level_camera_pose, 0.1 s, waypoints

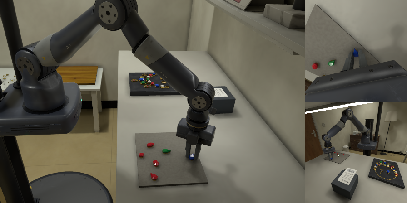R 157 581 637, 0 100 0, 91 0 -41, 17. Base. Camera 1428, 2 51 86, 100 -4 0
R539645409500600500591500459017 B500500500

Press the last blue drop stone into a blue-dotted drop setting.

R539645409500600500591500459000
